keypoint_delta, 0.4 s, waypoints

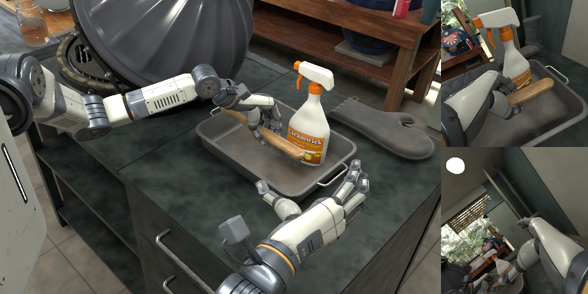R 129 456 468, 5 8 100, 96 -28 -3, 96, tips 15 -23 118, 21 117 118, 4 117 119, -13 117 115, -28 114 95. L 117 674 830, 32 92 -24, -77 10 -63, 21, tips 15 -26 125, 21 -65 125, 4 -60 125, -13 -58 122, -27 -58 110. Camera 781, 0 65 76, 100 0 0

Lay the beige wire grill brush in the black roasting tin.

R499500500502500501502500499t499500500i500499500m500500500r500500500l500500500 L504543495512498510490501492t501487496i500506498m500504498r500502499l500500500
